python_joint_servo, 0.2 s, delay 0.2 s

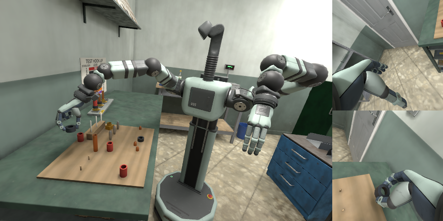R joints 119 -3 -45 57 -36 -20 54, 697 -343 152, 8 15 -98, 86 -50 0, 29, tips 13 16 105, 20 58 105, 5 57 105, -8 36 47. L joints 152 49 51 110 66 -8 -33, 504 267 242, 0 0 -100, -100 0 0, 81, tips 13 10 103, 18 -89 104, 3 -89 105, -11 -90 102. Torso joints 705. Base. Camera 982 227 455, -83 -44 -34, -50 86 11
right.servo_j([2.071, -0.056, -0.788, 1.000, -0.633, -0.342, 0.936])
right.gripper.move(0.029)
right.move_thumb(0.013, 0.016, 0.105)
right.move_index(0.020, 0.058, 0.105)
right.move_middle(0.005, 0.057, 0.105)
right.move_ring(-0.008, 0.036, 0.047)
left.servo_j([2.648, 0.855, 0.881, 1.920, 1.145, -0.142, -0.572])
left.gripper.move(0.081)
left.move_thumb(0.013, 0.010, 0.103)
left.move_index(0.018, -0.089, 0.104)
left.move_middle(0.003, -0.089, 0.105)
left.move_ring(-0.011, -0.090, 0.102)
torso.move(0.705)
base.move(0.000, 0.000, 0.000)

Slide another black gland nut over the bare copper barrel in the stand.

right.servo_j([2.091, -0.064, -0.798, 1.041, -0.642, -0.319, 0.924])
right.gripper.move(0.014)
right.move_thumb(0.014, 0.031, 0.102)
right.move_index(0.019, 0.051, 0.103)
right.move_middle(0.005, 0.049, 0.102)
right.move_ring(-0.008, 0.035, 0.048)
left.servo_j([2.667, 0.860, 0.889, 1.947, 1.158, -0.142, -0.553])
base.move(-0.031, -0.018, -0.001)
